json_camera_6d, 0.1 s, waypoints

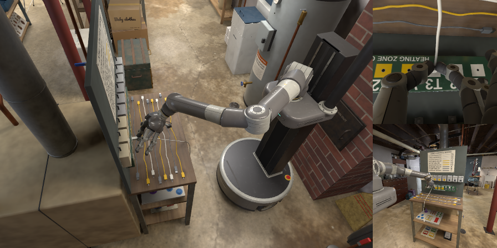R -246 67 1235, -69 61 38, 27 71 -65, 0, tips 0 -13 176, 30 97 175, 0 10 179, -30 99 174. Base. Camera 1919, 3 -63 -77
{"arm": {"position": [-0.246, 0.067, 1.235], "rotation": [0.670, 0.345, 0.658, 0.272, 0.710, -0.650], "gripper": 0.000, "thumb": [0.000, -0.013, 0.176], "index": [0.030, 0.097, 0.175], "middle": [0.000, 0.010, 0.179], "ring": [-0.030, 0.099, 0.174]}, "base": [0.000, 0.000, 0.000]}

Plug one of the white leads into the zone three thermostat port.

{"arm": {"position": [-0.248, 0.068, 1.234], "rotation": [0.665, 0.352, 0.659, 0.273, 0.706, -0.653], "gripper": 0.000, "thumb": [0.000, -0.012, 0.173], "index": [0.030, 0.114, 0.165], "middle": [0.000, 0.006, 0.174], "ring": [-0.030, 0.114, 0.165]}, "base": [0.000, 0.000, 0.000]}
